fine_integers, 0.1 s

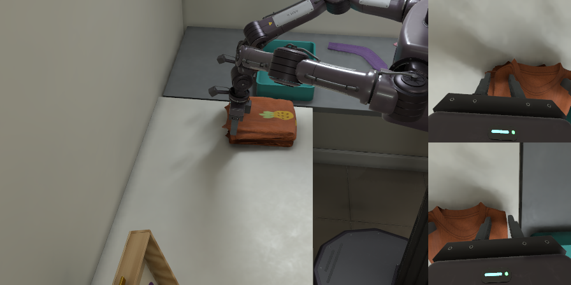R 660 -103 68, 16 6 -99, 34 -94 0, 37. L 600 65 71, 10 3 -99, 34 -94 0, 40. Base. Camera 44 1364 1245, 33 -67 -66, -90 -43 -1
65959,-10309,6766,-30581,-5281,-2607,3718,59969,6484,7109,-30754,-5375,-1645,3971,0,0,0

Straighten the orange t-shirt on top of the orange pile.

65994,-10320,6431,-30584,-5271,-2644,3720,59935,6455,6762,-30758,-5375,-1667,3971,0,20,-4
